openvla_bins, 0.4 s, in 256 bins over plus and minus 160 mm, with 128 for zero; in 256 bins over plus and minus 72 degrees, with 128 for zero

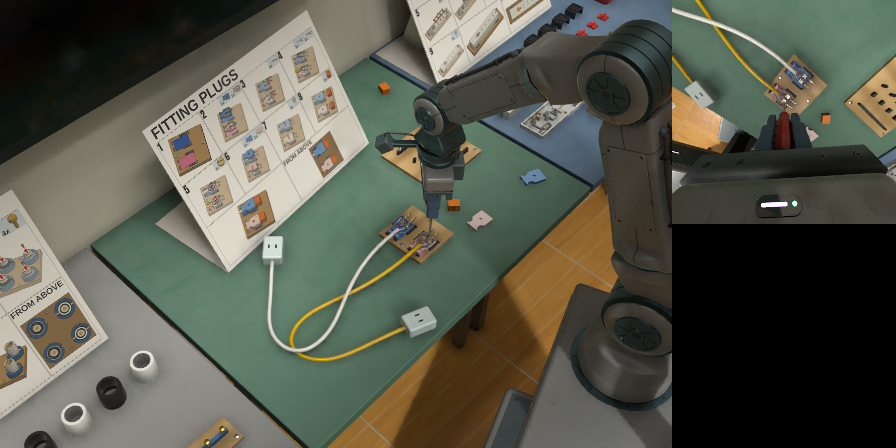R 167 -33 1414, 2 65 76, 0 -76 65, 20. Base. Camera 1932, -2 -65 -76

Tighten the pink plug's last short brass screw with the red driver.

128 130 129 127 105 100 34 128 128 128
